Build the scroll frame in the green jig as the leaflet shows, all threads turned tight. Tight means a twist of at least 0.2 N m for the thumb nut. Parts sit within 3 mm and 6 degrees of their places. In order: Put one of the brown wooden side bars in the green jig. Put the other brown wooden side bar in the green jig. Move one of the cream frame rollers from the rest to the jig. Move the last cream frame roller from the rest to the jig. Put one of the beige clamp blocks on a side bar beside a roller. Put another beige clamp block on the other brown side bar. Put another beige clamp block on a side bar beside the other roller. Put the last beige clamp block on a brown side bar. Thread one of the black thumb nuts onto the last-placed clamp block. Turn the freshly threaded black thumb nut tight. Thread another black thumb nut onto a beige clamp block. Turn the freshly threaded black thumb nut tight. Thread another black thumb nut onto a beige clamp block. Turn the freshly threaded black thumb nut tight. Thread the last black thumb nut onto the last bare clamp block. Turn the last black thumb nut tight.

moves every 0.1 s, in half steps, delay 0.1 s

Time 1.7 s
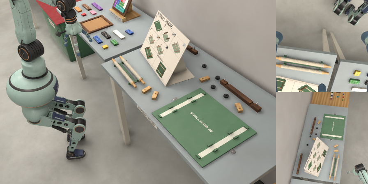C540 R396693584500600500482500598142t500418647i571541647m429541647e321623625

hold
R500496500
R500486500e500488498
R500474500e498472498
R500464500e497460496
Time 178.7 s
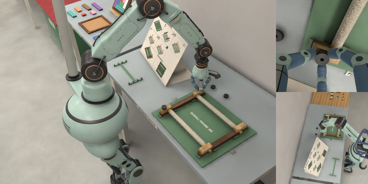C540 R559740532500600500408500462025t500480646i518510646m482510646e501614523

R500498500500432500500
R500498500500400500500t500498500i502501500
R500498500500390500500t500498500i502501500m499501500
R500500500500390500500m499501500
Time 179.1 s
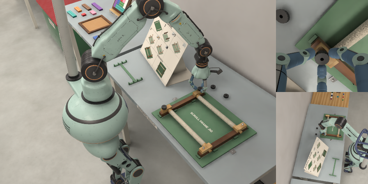C540 R559739532500600500440500420029t500478646i519511646m480511646e501614523

R500500500500390500500m499501501
R500500500500388500500t500499501i501501501m499501501
R500500500500388500500
R500500500500388500500
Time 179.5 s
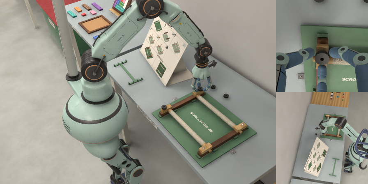C540 R559739532500600500518500402032t500476646i521512646m479512647e501613523

R500500500500390500500
R500500500500388500500
R500500500500388500500
R500500500500388500500
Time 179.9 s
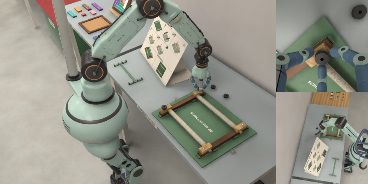C540 R559739532500600500585500447033t500476647i521512647m479512647e501613523

R500500500498390500500
R500500500498390500500
R500500500500390502500
R500500500500390502500
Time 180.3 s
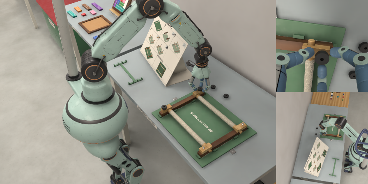C540 R559739532500600500596500526033t500476647i521512647m479512647e501613524

R500500500500390500500
R500500500500390500500
R500500500500388500500
R500500500500390500500
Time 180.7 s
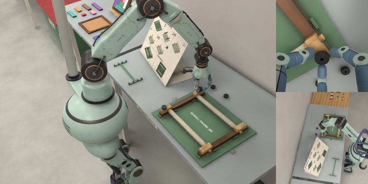C540 R559739532500600500546500589033t500476647i521512647m479512647e501613523

R500500500500390500500
R500500500500390500500
R500500500500388500500
R500500500500390500500
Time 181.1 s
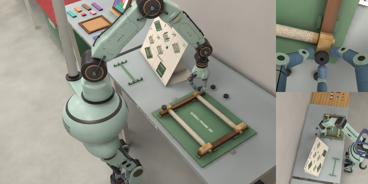C540 R559739532500600500465500594033t500476647i521512647m479512647e501613523

R500500500500390500500
R500500500498390500500t500502500i498499500m501499500
R500500500498390500500
R500500500500414500500
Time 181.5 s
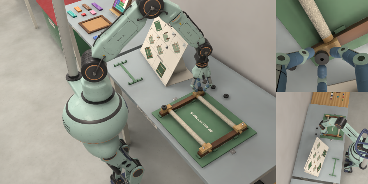C540 R559739532500600500408500539031t500477647i521512647m479512647e501614523

R500500500500456500500
hold
hold
Rt500505500i496497500m505497500
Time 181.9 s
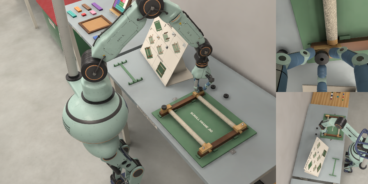C540 R559739532500600499401500510029t500478647i520511647m480512647e501614524

Rt500502499i498499499m502499499
Rt500506498i492496497m507496497
Rt500503499i497498499m503498499
R500500500500524500500t500507498i492495497m508495497
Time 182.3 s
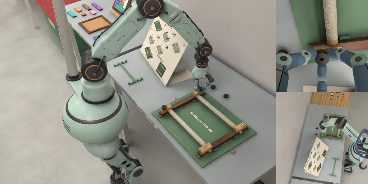C540 R559739532500600499401500511022t500481646i516510646m483510646e501614524

R500500500500568500500t500511496i487492494m513492494
R500500500500600500500t500512494i485492492m514491492
R500500500500608500500
R500500500500610500500t500511495i486493493m512492493
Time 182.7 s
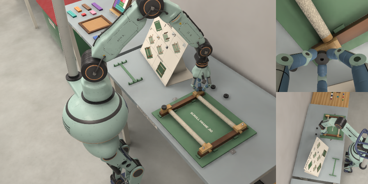C540 R559739532500600499420500560020t500482646i516508646m485509646e501614524

R500500500500612498500
R500500500500612498500i486493492m513492493
R500500500500610500500
R500500500502612500500
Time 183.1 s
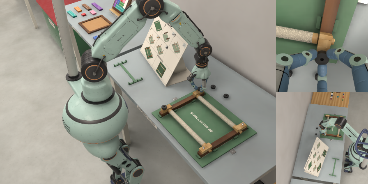C540 R559740532500600500489500599020t500482646i516508646m485509646e501614524

R500500500500612500500
R500498500500614500500
R500500500500612500500
R500500500500612500500
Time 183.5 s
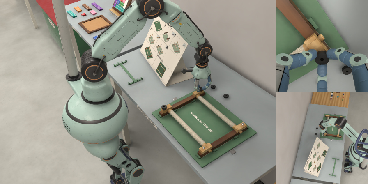C540 R559740532500600500567500575020t500482646i516508646m485509646e501614524

R500500500500612500500
R500500500500612498500
R500500500500612498500m512491493
R500498500500612500500
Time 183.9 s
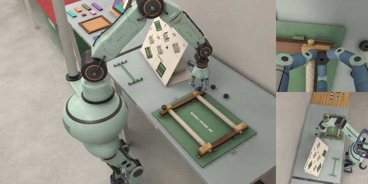C540 R559740532500600500600500502020t500482646i516508646m485509646e501614524

R500500500500612500500
R500500500500610500500
R500500500500612498500
R500500500500610498500
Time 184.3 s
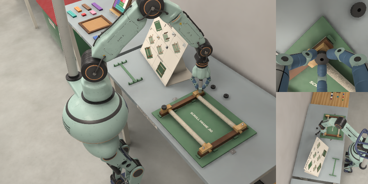C540 R559740532500600500568500427020t500482646i516509646m484509646e501614524

R500498500500610500500
R500500500500610500500
R500500500500612500500
R500500500500614498500
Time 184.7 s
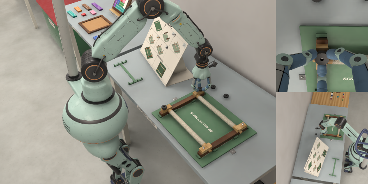C540 R559740532500600500493500400020t500482646i515509646m484509646e501614524

R500500500500610498500
R500498500500610500500
R500500500500612500500
R500500500500588500500
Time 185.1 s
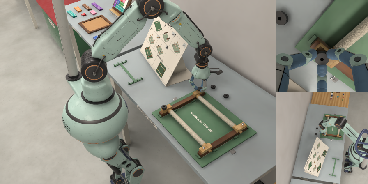C540 R559740532500600500422500438020t500482646i515509646m484509646e501614523

R500500500500542500500
R500500500500512500500
hold
hold
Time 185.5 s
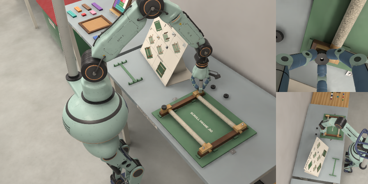C540 R559740532500600500407500464020t500482646i515509646m484509646e501614523

Rt500506498i493497497m507495497
Rt500501500i499500500m501500500
Rt500498500i502501500m498501500
Rt500497500i502501500m498501500
R500500500
hold
R500500500500476500500t500498500i502501500m498501500
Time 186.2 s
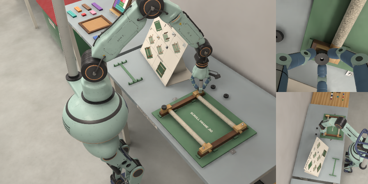C540 R559740532500600500407500463025t500479647i518510646m482510646e501614523

R500498500500432500500t500497500i503502500m497502500
R500498500500400500500
R500500500500390500500
R500500500500390500500
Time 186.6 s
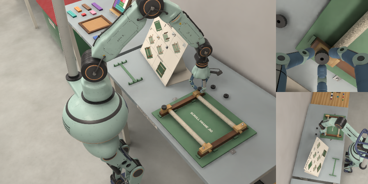C540 R559739532500600500431500427030t500476647i520511646m480512646e501614523

R500500500500388500500m499500500
R500500500500388500500
R500500500500388500500
R500500500500390500500
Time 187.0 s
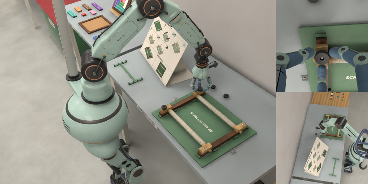C540 R559739532500600500507500400032t500476647i521512646m479512646e501614523

R500500500500388500500
R500500500500388500500
R500500500500388500500
R500500500500388500500
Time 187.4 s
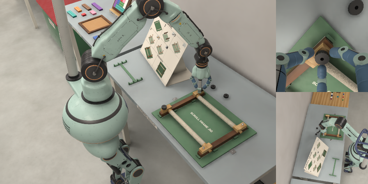C540 R559739532500600500578500438032t500476647i521512646m479512646e501613523

R500500500500388500500
R500500500498390500500
R500500500498388500500
R500500500500390502500
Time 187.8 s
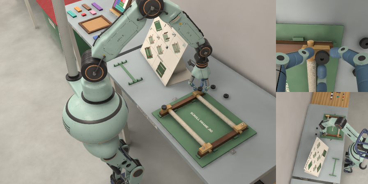C540 R559739532501600500599499516032t500476647i521512646m479512646e501613523

R500500500500390502500
R500500500500390500500
R500500500500390500500
R500500500500388500500
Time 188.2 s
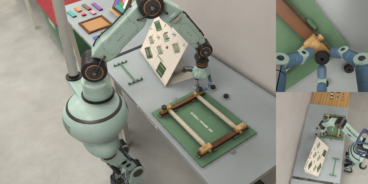C540 R559739532500600500556500583032t500476647i521512646m479512646e501614523

R500500500500388500500
R500500500500388500500
R500500500500388500500
R500500500500388500500
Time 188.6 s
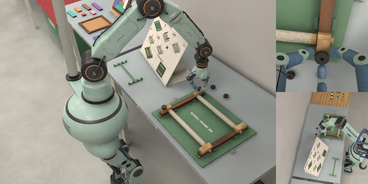C540 R559739532500600500476500597032t500476647i521512646m479512646e501614523

R500500500500388500500
R500500500500390500500t500502499i498499499m502499499
R500500500500390500500t500506497i493496497m507496497
R500502500500414500500t500502499i498499499m503499499
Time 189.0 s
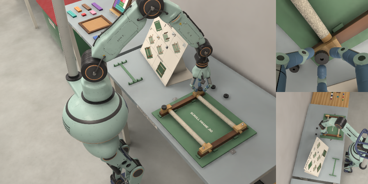C540 R559739532500600500412500548032t500476646i521512646m479512646e501614523

R500502500500458500500t500505499i494497498m507496498
R500500500500488500500t500508498i490494496m510495496
Rt500509497i489494495m511494495
Rt500509497i489493495m511494495
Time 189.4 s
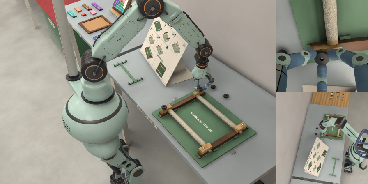C540 R559740532500600500401500510021t500481645i516509644m484509645e501614523

hold
R500500500500526500500t500505498i494496497m507496497
R500500500500570500500
R500500500500600500500i493497497
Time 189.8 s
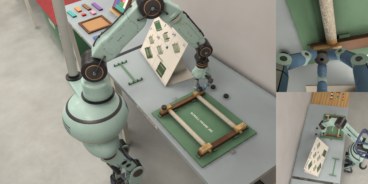C540 R559740532500600500403500524020t500481645i516509645m484509645e501614523

R500500500500608500500
R500500500500612500500t500507497i491496496m508494496
R500500500500610500500t500508496i489495495m510493495
R500500500500612500500t500509496
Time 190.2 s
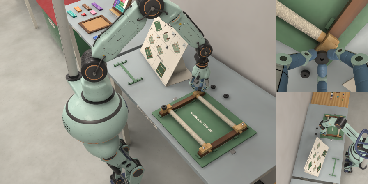C540 R559740532500600500450500587020t500481645i516509645m484509645e501614523

R500500500500614500500
R500500500500610500500i489494495
R500500500500610500500
R500500500500610500500
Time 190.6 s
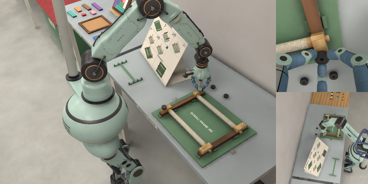C540 R559740532500600500530500595020t500482645i516509645m484509645e501614523

R500500500500612500500
R500500500500612500500
R500500500500612500500
R500500500500612500500
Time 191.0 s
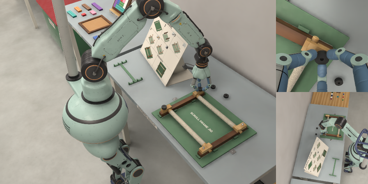C540 R559740532500600500591500542020t500482645i516509645m484509645e501614524

R500500500500612500500
R500500500500612500500
R500500500500610500500
R500500500500610500500
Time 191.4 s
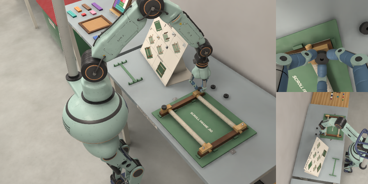C540 R559740532500600500592500461020t500482645i516509645m484509645e501614524

R500500500500612498500
R500500500500612498500
R500500500500612500500
R500500500500612500500i488495494
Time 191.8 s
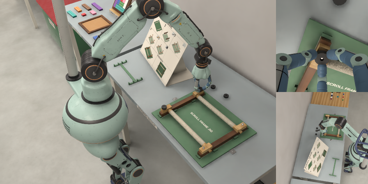C540 R559740532500600500534500406020t500482645i516509645m484509645e501614524

R500500500500610500500
R500500502500610500500
R500500500500612500500
R500500500500612498500
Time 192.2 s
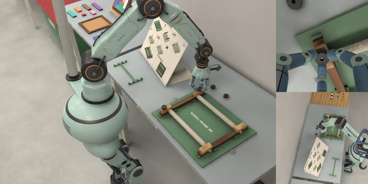C540 R559740532500600500454500411020t500482645i515510645m484509645e501614524

R500500500500612498500
R500500500500586500500
R500500500500544500500
Rt500506498i491495496m509494496
